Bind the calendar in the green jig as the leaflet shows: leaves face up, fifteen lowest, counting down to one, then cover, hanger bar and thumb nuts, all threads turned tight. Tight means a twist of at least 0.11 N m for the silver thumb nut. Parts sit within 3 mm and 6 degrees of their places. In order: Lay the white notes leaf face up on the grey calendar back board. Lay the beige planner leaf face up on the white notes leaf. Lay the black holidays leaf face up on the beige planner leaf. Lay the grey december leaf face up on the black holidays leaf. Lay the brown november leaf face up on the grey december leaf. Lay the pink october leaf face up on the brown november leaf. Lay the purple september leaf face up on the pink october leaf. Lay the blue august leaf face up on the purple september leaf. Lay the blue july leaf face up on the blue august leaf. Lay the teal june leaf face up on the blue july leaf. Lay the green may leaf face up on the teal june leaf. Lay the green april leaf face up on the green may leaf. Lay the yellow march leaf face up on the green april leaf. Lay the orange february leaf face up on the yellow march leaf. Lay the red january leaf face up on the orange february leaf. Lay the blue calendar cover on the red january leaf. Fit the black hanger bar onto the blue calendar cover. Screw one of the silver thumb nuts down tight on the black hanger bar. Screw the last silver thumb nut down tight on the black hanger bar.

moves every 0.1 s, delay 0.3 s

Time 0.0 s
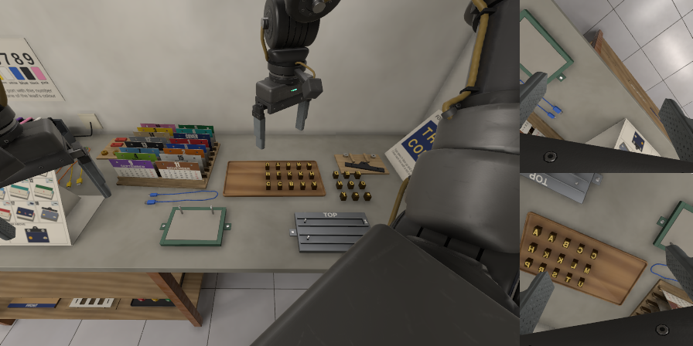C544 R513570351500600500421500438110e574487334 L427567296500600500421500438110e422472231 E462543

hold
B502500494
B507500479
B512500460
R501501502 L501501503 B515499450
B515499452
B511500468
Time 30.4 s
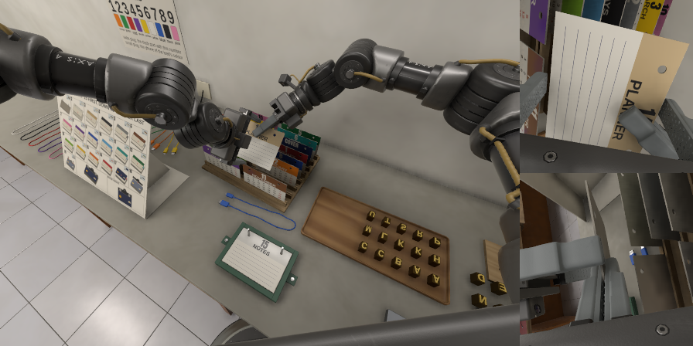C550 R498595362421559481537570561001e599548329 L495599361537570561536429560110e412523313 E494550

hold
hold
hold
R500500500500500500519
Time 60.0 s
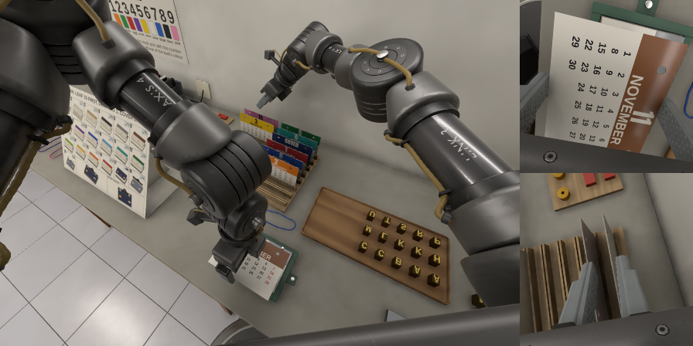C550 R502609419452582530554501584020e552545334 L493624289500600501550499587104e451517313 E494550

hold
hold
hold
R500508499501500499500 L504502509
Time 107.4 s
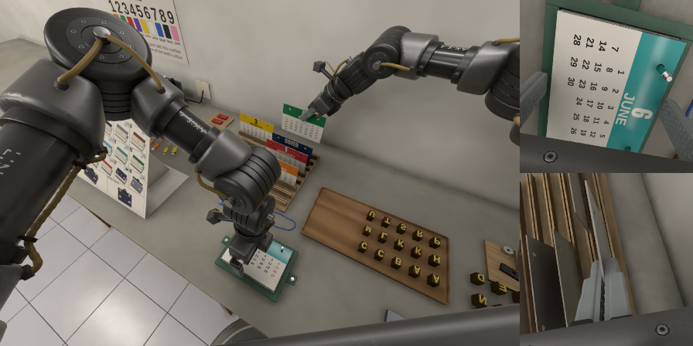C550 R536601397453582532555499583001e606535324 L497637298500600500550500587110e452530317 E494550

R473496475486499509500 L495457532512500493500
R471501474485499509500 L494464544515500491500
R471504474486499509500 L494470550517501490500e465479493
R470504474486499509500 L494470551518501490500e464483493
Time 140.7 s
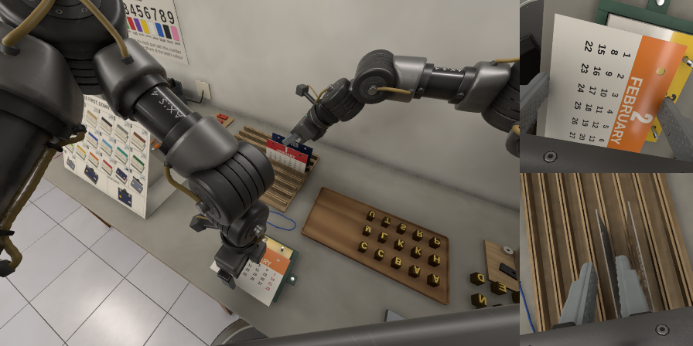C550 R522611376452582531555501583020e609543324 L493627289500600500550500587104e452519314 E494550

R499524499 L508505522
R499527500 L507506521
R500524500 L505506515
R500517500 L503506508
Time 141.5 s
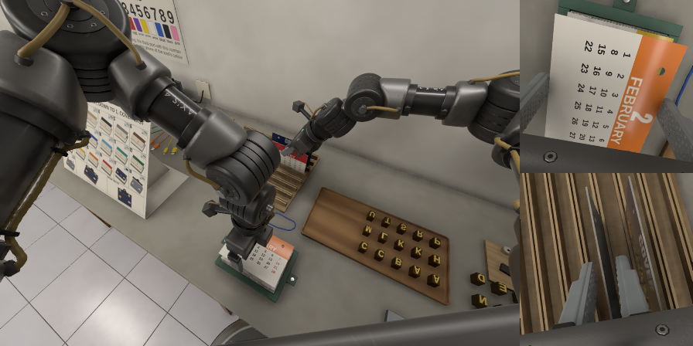C550 R522624376453582533555498583020e607551325 L496630298500600500550500587104e451523315 E494550

L500510500
L500513499
L500511500
L500505500500500500510
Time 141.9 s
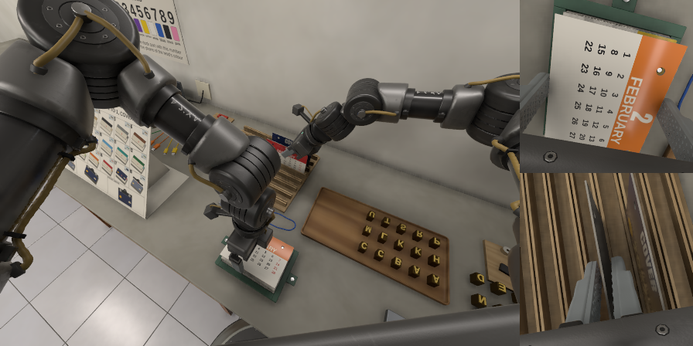C550 R522625376453582533555498584002e607551325 L497633298500600500550500587104e452526316 E494550

hold
hold
hold
R500499500
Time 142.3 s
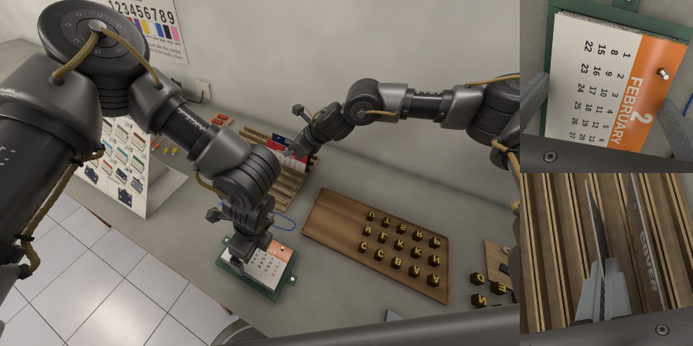C550 R522625375453582533555498584001e608551325 L497637298500600500550500587110e452529316 E494550

R500493500
R500483500
R499467500
R500454499 L500499500
R499446500 L500491500
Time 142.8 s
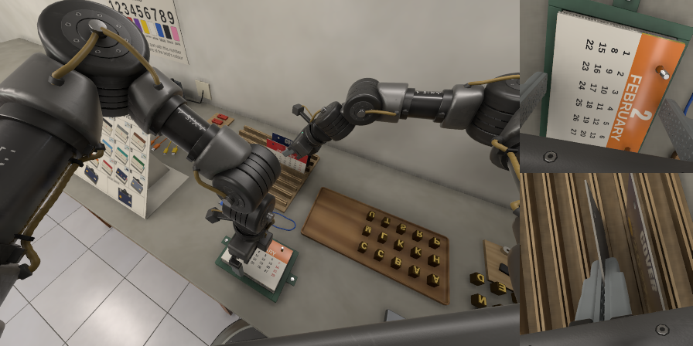C550 R522624375453582533555498584001e608550325 L497637298500600500550500587110e452529316 E494550

R499445499e500465495 L499481501
R495451497497500502500e497468496 L498466508503500498500e488468491
R491457495493500504500 L497456518507500496500e481459488
R485475492488499507500 L496457532512500493500e473462489
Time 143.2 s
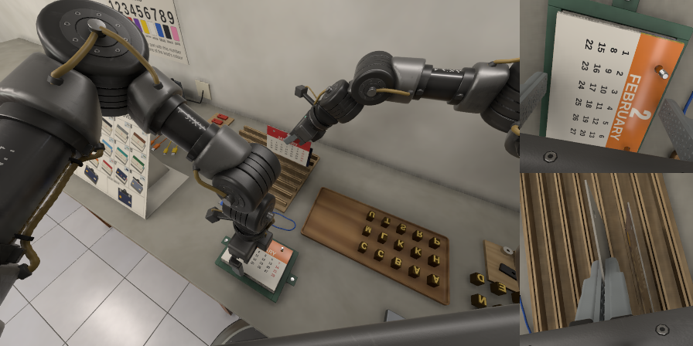C550 R522606376453582533555498584001e608538323 L497635298500600500550500587110e451526316 E494550

R482491490486499509500 L495466543515501491500e468474492
R480504490484499510500 L494471550517501490500
R480504491484499510500 L494471552518501490500
R480504490484499510500 L494471550518501489500
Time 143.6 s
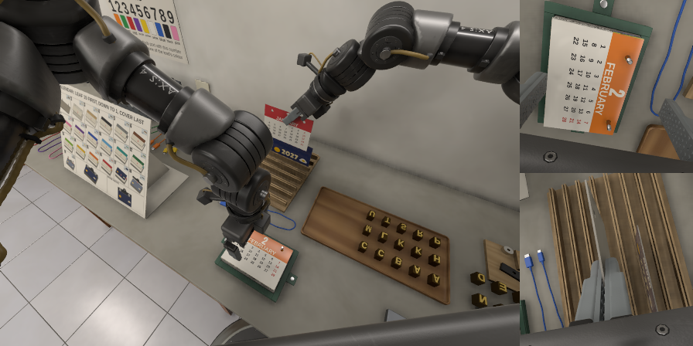C550 R518592373448582524554510584001e606532324 L496619307507599511549487586110e442512312 E494550

R480503488484500510500 L493470549518501489500
R479503488484500511500 L493469549518500489500e462497494
R479502489484499511500 L493470550518500490500e465501495
R480502489484499510500 L494470551518501490500e464506496
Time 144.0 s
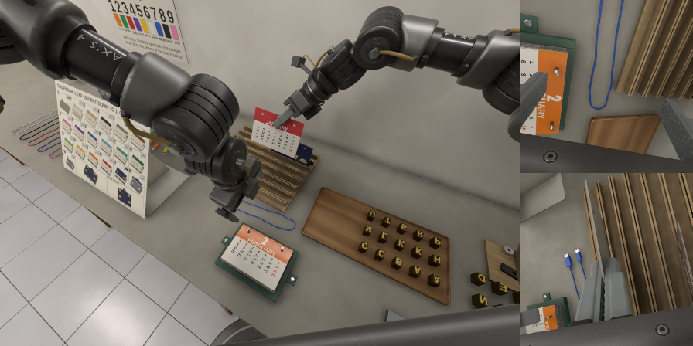C550 R510593369437577506550535579001e603538326 L493607326521592534547461579110e427508310 E494550

R481502490485499510500 L495474550517501490500e465513498
R484502492487500508500 L499485542513500492500e477517502
R488502493490500506500 L503499532508500495500e490519506
R493500496494500504500 L506506519504500497500
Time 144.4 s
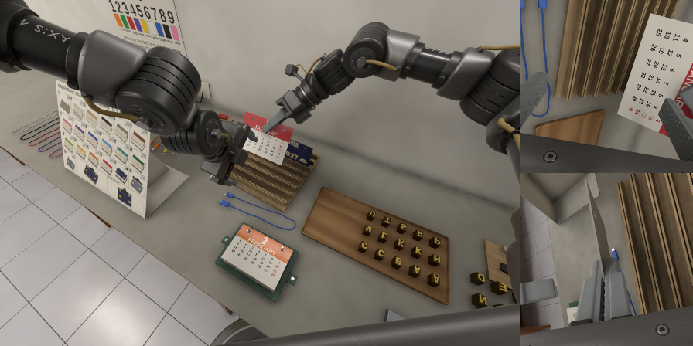C550 R502594365427567490543558569001e600545328 L491596346533578554541437566110e413510308 E494550

R497500497497500503500 L505507510502500499500
L503503503
R499499499499500501500
L500500499
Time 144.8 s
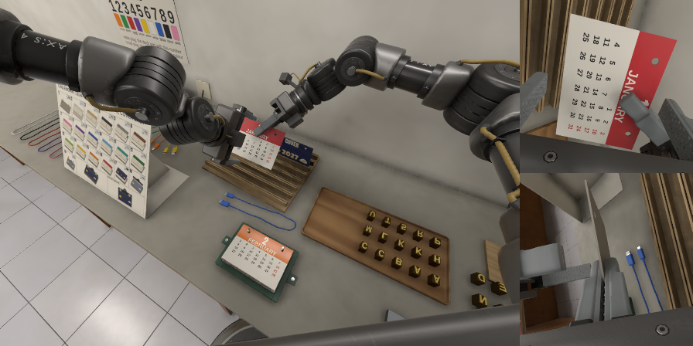C550 R498595362422560482539569562001e599549329 L492595357538570561536428560110e411516310 E494550

hold
hold
L503504504
L505508507
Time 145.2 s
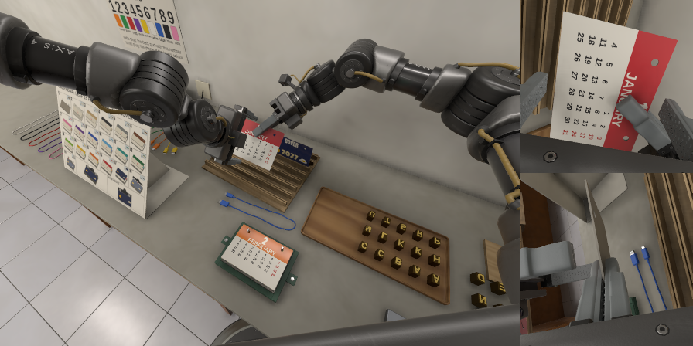C550 R498595362421559481538570561001e599550329 L492595358537569561536428559110e411517311 E494550

L505509508499501500500
L504507507
L503505504
L502503502
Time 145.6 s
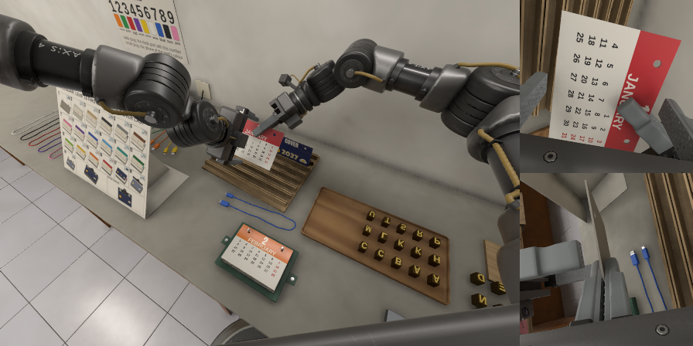C550 R498595362421559481538570561001e599550329 L493597360537570561536428559110e412519312 E494550

hold
hold
hold
L500500500500500500487
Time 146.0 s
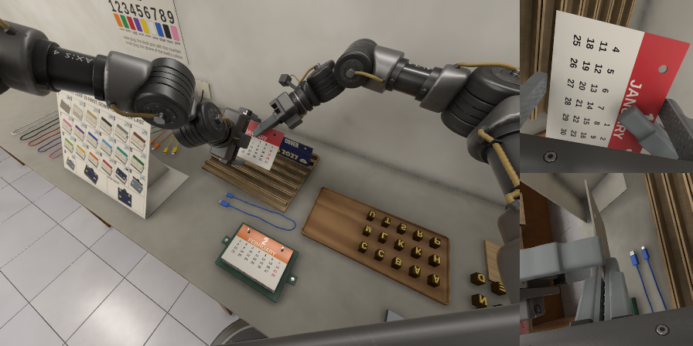C550 R498595362421559481538570561001e599550329 L495599361538570560537429560110e413521312 E494550

hold
hold
hold
hold
